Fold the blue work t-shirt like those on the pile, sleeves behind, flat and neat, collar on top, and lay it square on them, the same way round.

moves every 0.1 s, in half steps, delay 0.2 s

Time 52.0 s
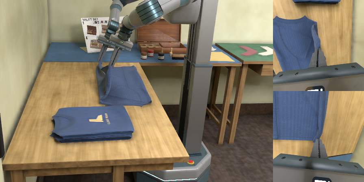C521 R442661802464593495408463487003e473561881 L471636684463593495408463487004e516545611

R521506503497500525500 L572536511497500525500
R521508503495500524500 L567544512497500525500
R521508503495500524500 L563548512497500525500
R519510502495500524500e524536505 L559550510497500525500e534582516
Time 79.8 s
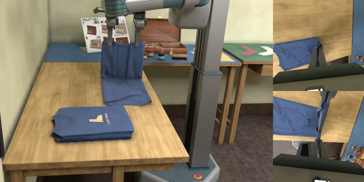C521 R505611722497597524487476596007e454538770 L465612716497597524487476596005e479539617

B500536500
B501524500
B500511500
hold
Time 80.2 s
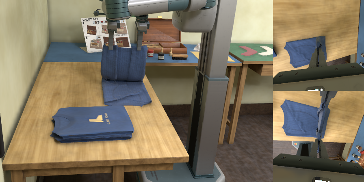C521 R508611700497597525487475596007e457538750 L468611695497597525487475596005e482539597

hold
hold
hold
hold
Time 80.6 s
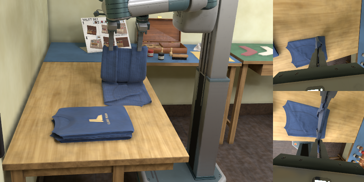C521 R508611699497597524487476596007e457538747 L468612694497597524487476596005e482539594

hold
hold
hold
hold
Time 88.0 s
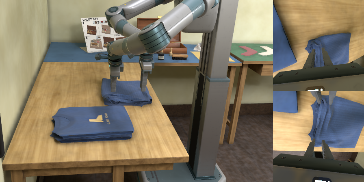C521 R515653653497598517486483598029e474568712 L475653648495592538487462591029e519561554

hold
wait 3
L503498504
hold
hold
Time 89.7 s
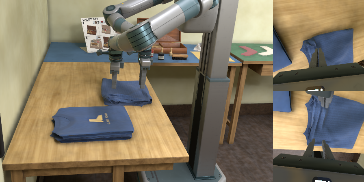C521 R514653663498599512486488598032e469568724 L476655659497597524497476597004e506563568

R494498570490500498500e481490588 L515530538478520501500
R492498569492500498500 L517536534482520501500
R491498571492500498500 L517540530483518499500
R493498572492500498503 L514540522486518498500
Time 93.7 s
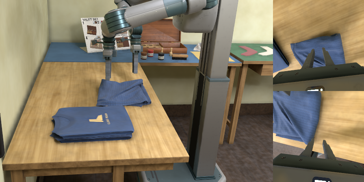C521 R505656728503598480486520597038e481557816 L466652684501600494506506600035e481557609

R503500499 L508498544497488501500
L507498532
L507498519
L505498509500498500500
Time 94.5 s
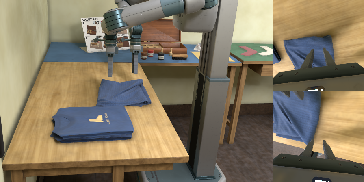C521 R505657728503598479486521597038e482557816 L468652696501600491495509599040e479558622

hold
R502498496 L503498495
hold
R503498495
L502498496
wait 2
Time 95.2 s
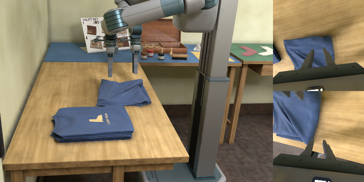C521 R505656728503598479486521597038e482557816 L468652695501600491495509599040e479558622

R504494486502500501503e486500482 L501498487502498501500
R506490472504500502505e474504466 L500498476504498502503
R509486451506500501500e459510437 L500498458505498503500
R511482434508500502503e450516413 L498496444506496501504
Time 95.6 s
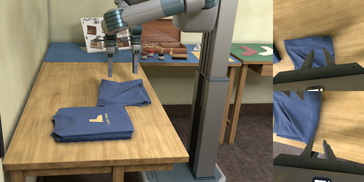C521 R505656727503598480486521597043e481557815 L468652695501600491495509599040e479558621

R514480414510500502500e438518381 L498496428508496502500
R516478399513500501503 L497496417509494500503
R517480389514500502500 L497496411511494501500
R518482385514500502503 L498496409511494501500
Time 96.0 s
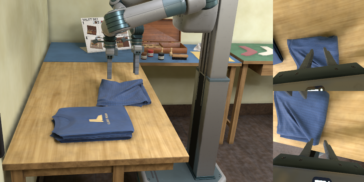C521 R506654716502599484486516598049e474560802 L467652686501600495493505600048e481558612

R519486383514500502500e461518328 L499498411510494502500
R519490383514500502504e472514328 L500498414510494502504
R518494385514500502500e484510331 L501498417510494502500
R518496385514500502500e495510339 L500498419511494501500
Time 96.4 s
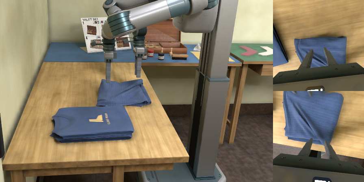C521 R509651698501600492486508599056e465564776 L467651671500600501489499599052e486557595

R519498383513500501500e505508348 L501500421511496501500
R519502383510500502503 L502504424
R518508385510500502500 L503510427506498501500
R518514385508500502500 L503514431506500501500
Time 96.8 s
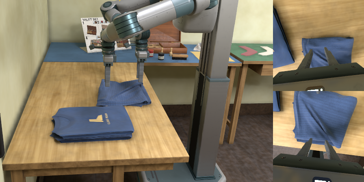C521 R511651679500600500486500599059e464565749 L467652658499600507487493599052e493556580

R519520388508500502500 L503520433506500501500
R518528391508500502500e541516383 L504528435506500501500
R517544402508500502500 L504544444505500503500
R514562418510500502503 L504560453505500503500
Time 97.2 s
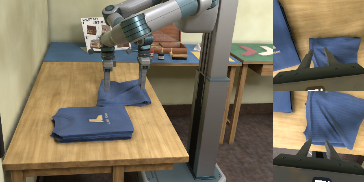C521 R514654660500600506486494599059e468568727 L467654647499599511486489598052e501555570

R508574444 L503572470e519530493
R505578469504500502500 L503574484e510536507
R503568488 L503566495500500500500e502534514
R503554499 L503554499
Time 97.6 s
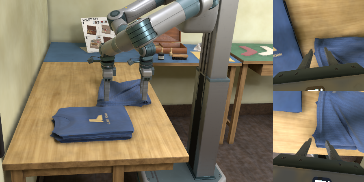C521 R516664647499599512486488598062e476573711 L467664639498599514486486598052e507559564

R502534501 L502532501
hold
hold
L501500503
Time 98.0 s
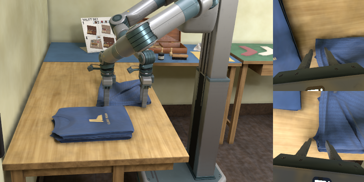C521 R516672646499599512486488598062e480578710 L467672639498599514486486598052e507564566

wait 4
R500498504 L502498505
hold
hold
hold
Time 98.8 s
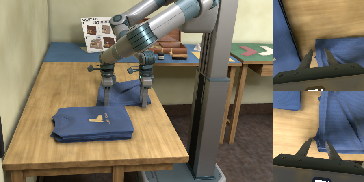C521 R516673646499599512486488598062e480579710 L467673639498599514486486598052e507564567

R501500503 L501498503
hold
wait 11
R502498501500500500494 L501498503500500500497
R503498499 L502498501
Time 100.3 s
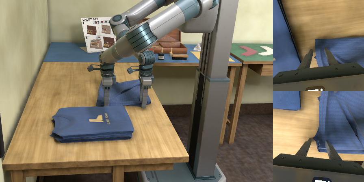C521 R516673647499599512486488598062e480579710 L467673639498599514486486598052e507564567

R502498496500500500494 L501498498500500500495
R503500495 L503498495
R503500493499500502495 L503498495500500500496
R503500493 L503498495
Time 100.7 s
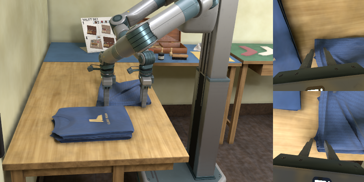C521 R516673646499599512486488598050e480579710 L467673639498599514486486598044e507564567

R503500493499500502494 L503498495500500500496
R503498493 L503498495
R503498493498500499494 L503498495497500501496
R502498490 L503498495
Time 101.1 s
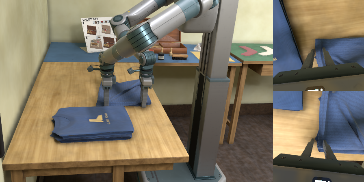C521 R516673645498599512486488598040e481579708 L467673638498599514486486598036e508564566

R502500492 L503498495
R503500495500500500500 L502498496500500500500
hold
hold
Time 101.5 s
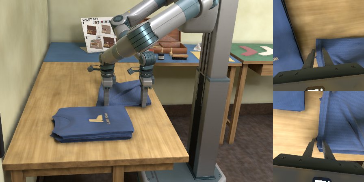C521 R516673643498599512486488598034e482579707 L467673637498599513487486598032e508564565

hold
hold
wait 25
R501498503496500500500 L503498504496500500504
R502498505492500498508 L502498505492500498509
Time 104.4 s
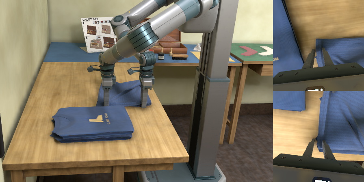C521 R517673643498599512486488598034e482579707 L467673636498599514487486598032e508564565

R501498507490500498500 L500498509489500499500
R500498509489500499511 L499498511487500499505
R499498511489500499500 L499498511487500499500
R500498509489500499500 L500498509487500499500
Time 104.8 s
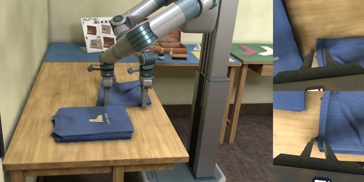C521 R517673643499600509486491599042e481579709 L467673637499599511486489598041e507564567

hold
R502500505
hold
hold
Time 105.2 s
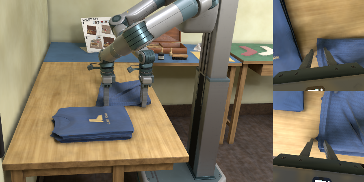C521 R516673644499600504486496599046e479580713 L467673638499600504486496599046e503564570

hold
L503498504
hold
hold
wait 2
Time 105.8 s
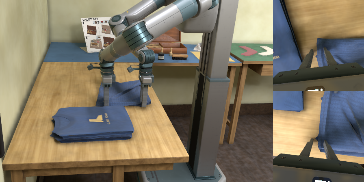C521 R516673645499600503486496599046e479580714 L467673638499600504486496599046e503564571

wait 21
R500500504500500500496 L501500503500500500496
R499500506500500500491 L502500505500500500491
R500500509 L501500507
R500500509498500499495e496494505 L500498509498500499496
R500500509 L500498509
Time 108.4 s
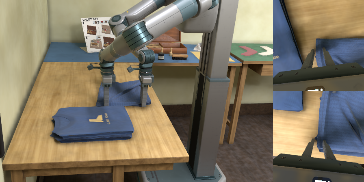C521 R516673645499600504486496599037e479580714 L467673638500600504486496599037e503564571

R500500509500500500496 L500498509500500500495
R500500509 L502500510
R500500509500500500495 L502500510499500502496
R499500511 L502498510
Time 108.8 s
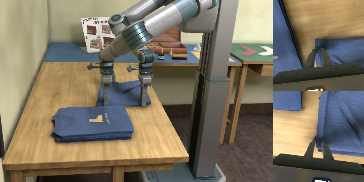C521 R516673646500600503486497599028e478579714 L467673639500600504486496599028e502564572

R499500511499500502496 L500498509500500500495
R499500511 L500498509
R500500509500500500495 L501500507500500500496
R499502511 L501500507
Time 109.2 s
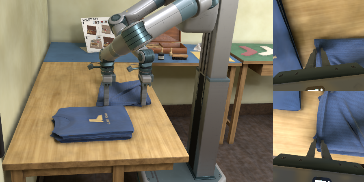C521 R516673647500600504486496599019e478579715 L467673641499600504486496599019e502564573

R498500508500500500495 L500500509500500500495
R499500511 L500498509
R498500508 L500498509
R498502508
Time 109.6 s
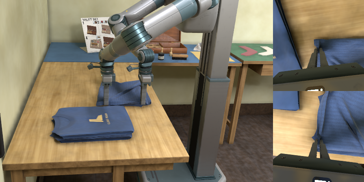C521 R516673648500600504486496599010e478579716 L467673641499600504486496599011e502564573

hold
R500500504500500500495 L501500503500500500495
R500500504500500500495 L500500504500500500495
R500500504
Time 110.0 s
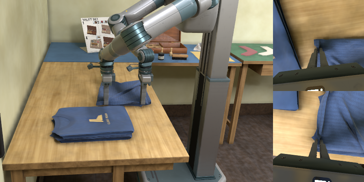C521 R516673649500600503486496599010e477579717 L467673642500600504486496599011e501565574

hold
hold
R500502504500500500490 L503500504497500501490
hold
hold
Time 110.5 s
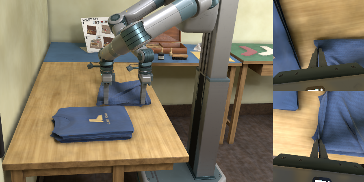C521 R516672649500600503486497599004e477579717 L467672642500600504486496599006e501565574

L503504499500500500500
hold
hold
hold
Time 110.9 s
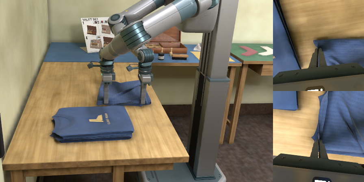C521 R516673649500600503486497599004e477579717 L467672643499600503486496599005e501564574

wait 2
R500496504 L502500501
R502490505 L502494501
R501482507502502501500 L504486502502500501500
R501476507504502502500 L503478504
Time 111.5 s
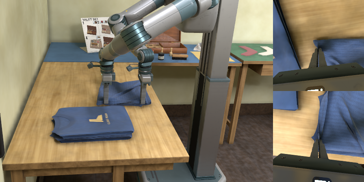C521 R516672649500600503486497599004e477579717 L467672643499600504486496599005e501564574

R501466507505500503500 L502468505504500500500
R501462507 L501462507504500500500
R503460508506500501500 L501460507506500501500
R503464508 L501464507
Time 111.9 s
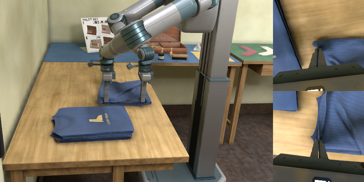C521 R516669650499600505486495599003e476577717 L467669643499600505486495599004e501563573

R501470507504500500500 L502470505
R502478505 L502478505503500499500
L503486504
hold
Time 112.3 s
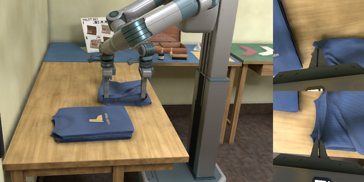C521 R516664651499600508486492599003e475574716 L467664644499600508487492599004e502560570

hold
hold
hold
hold
hold
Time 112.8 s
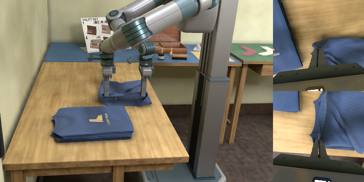C521 R516662651499600508486492599003e475573716 L467662644499600509486491599004e502559570

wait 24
R502488505502500501500e496488494 L502488505502500501500
R502476510505500503500e493480490 L502476510505500503500
R502460514508500502500e490472489 L502460514508500502500
R503448521513500501500e490470489 L503448521512500503500
R504436530515500500500e488462488 L504434530514500502500
R505426537519500502500e487454485 L505424537519500502500
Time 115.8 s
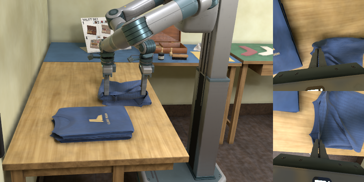C521 R516659652498599510486489598003e474571714 L467659645499599511486489598004e503558569

R504418544521500503500e485448484 L505418542519500502500
R505416546522500504500 L505416546521500503500
R503416550522500504500 L505416551522500501500
R503418554523500502500 L504418553523500502500
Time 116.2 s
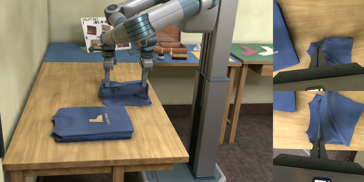C521 R516648657497598519486481597003e472564712 L467648650497598520487480597004e504554565

R502420558523500502500 L502420556523500502500e499472493
R501422560523500502500 L503420559521500503500e497478496
R501424564522500504500e484426492 L502424563521500503500e495484502
R501426569522500504500e484416492 L501426569522500504500e493488506
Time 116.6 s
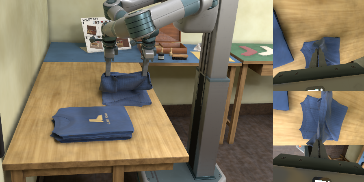C521 R516635665496595531487469594003e470557711 L467635658496595531487468594004e505550563

R499432572524500505500e484422497 L499432572523500502500
R499436577525502503500e487424500 L499436577523500502500
R498442581525500503500e488422503 L500442581521500503500
R496446584525500503500e490434507 L498446585521500503500
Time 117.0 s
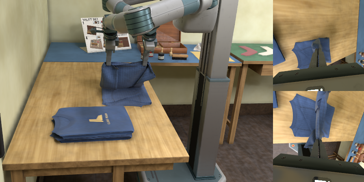C521 R516624675493591542487458590003e467545710 L467623668494590542487457590004e504547563

R497450587523500502500e491450515 L497450587519500502500
R496454589523500502500e490446517 L496454589519500502500
R496458589523502502500e491436515 L496458589518500504500
R495462591523502502500 L497464591518500504500
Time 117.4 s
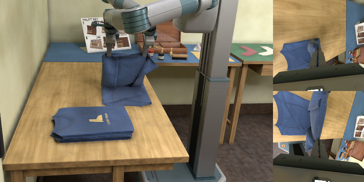C521 R515615688492584553488446583003e465534711 L466615681493585552488447584004e500547568

R495466592523502502500 L495466592518500504500
R494474594523500502500 L494474594519500502500
R493482596522500504500 L491482595517500501500
R491488595521500503500 L491488595514500502500
